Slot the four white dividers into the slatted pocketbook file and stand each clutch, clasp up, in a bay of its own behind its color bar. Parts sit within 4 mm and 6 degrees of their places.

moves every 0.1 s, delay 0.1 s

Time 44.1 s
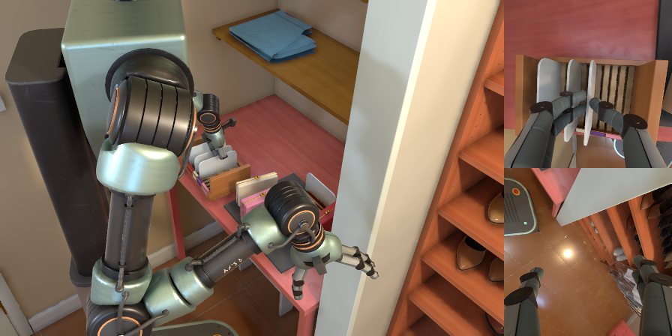C541 R540693395540591507591460511126t500425646i512574647m488574647e448668361 L474766577509596526551518416004t500511645i512489646m488490646e411658543

L531477491502515500500t500502500i500499500m500498500
L536478488503518499500t500502500
L538481485503520499500t500502500
L537486483503520499500i500499500
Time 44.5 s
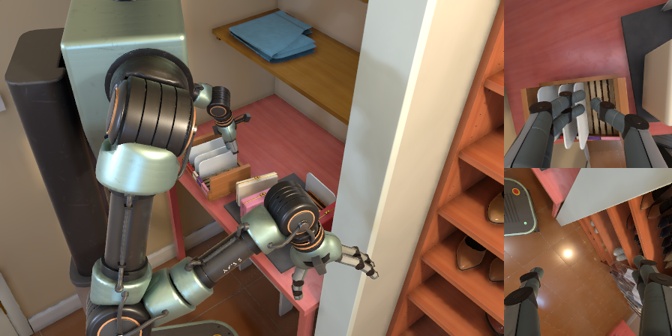C541 R540693395540591507591460511126t500425646i512574647m488574647e448668361 L487757573516595527531521407007t500513645i512488646m488488646e412658544

L536489482503520499500
L536491481503520499500
L537493480503520498500
L537495480502520498500
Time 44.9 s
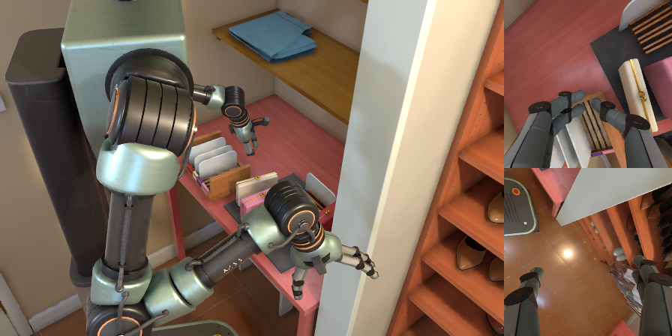C541 R540693395540591507591460511126t500425646i512574647m488574647e448668361 L503753566524594525503525403009t500514645i512488646m488488646e417663539

L537496479502520498500
L537497479502520498500
L538498479502520497500
L540499479502521497500
